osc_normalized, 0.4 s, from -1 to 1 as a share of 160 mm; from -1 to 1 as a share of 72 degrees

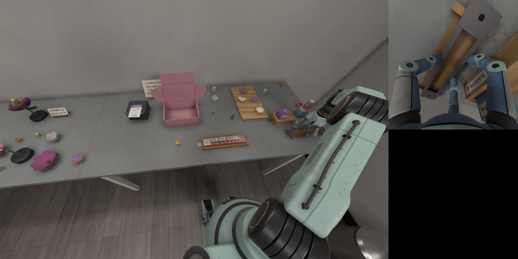R 407 -512 21, -1 -1 -100, 100 2 -1, 58, tips 0 -37 148, 31 20 147, -32 20 147. Base. Head -6 57. Camera 41 203 700, 54 -5 -84, -10 -100 0

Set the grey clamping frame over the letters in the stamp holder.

[-0.011, 0.197, 0.484, -0.024, -0.020, 0.000, 0.39, 0.000, 0.000, 0.000, 0.000, 0.000, 0.000, 0.000, 0.000, 0.000, 0.000, 0.000, 0.000, 0.000, 0.000]
